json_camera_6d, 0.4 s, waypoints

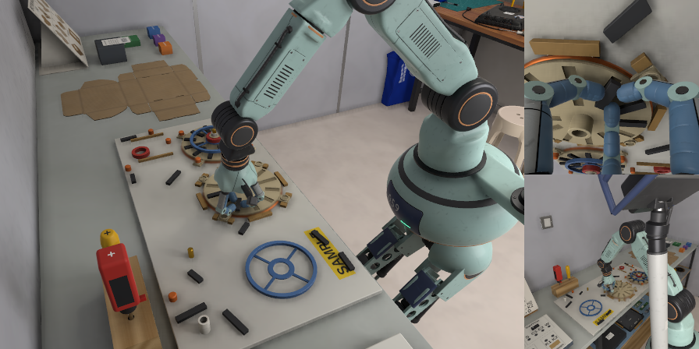R -62 74 984, -3 68 73, -100 -8 3, 15, tips 0 -17 133, 13 8 132, -13 8 132. Base. Camera 678, 0 -80 -60
{"arm": {"position": [-0.062, 0.074, 0.984], "rotation": [-0.079, 0.725, -0.684, -0.996, -0.079, 0.032], "gripper": 0.015, "thumb": [0.000, -0.017, 0.133], "index": [0.013, 0.008, 0.132], "middle": [-0.013, 0.008, 0.132]}, "base": [0.000, 0.000, 0.000]}

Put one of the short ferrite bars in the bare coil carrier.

{"arm": {"position": [-0.061, 0.078, 0.984], "rotation": [-0.079, 0.725, -0.684, -0.996, -0.080, 0.031], "gripper": 0.012, "thumb": [0.000, -0.015, 0.131], "index": [0.012, 0.005, 0.131], "middle": [-0.012, 0.005, 0.131]}, "base": [-0.001, 0.000, 0.000]}
